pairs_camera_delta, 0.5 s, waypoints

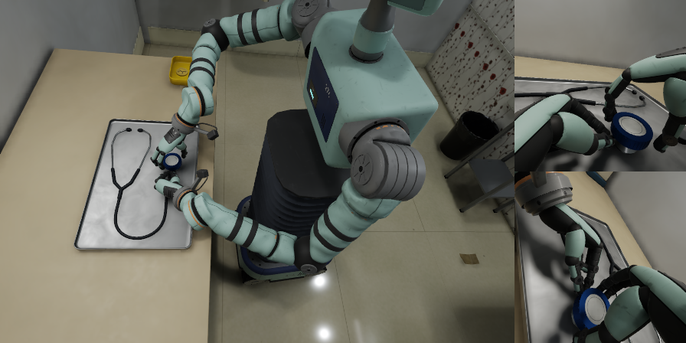R -244 -32 849, -13 53 84, -80 44 -41, 56, tips 13 4 105, 18 73 105, 3 73 105. L -248 8 843, -11 -42 90, 99 3 14, 0, tips 13 -35 104, 14 -47 106, 5 -38 52. Base. Camera 1561, 13 -53 -83

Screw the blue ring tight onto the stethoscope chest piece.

R: position x=-1 y=-2 z=+1 rotation rx=+8.6 ry=-34.7 rz=-55.5 grip=+1 thumb thumb_x=+0 thumb_y=+0 thumb_z=+0 index index_x=+0 index_y=+1 index_z=+0 middle middle_x=+0 middle_y=+1 middle_z=+0 | L: position x=+0 y=-1 z=+0 rotation rx=-0.1 ry=+0.0 rz=+0.0 thumb thumb_x=+7 thumb_y=-41 thumb_z=-29 index index_x=+11 index_y=+43 index_z=-32 middle middle_x=+0 middle_y=+1 middle_z=+1 | base forward=+0 left=+0 turn_left=+0.0
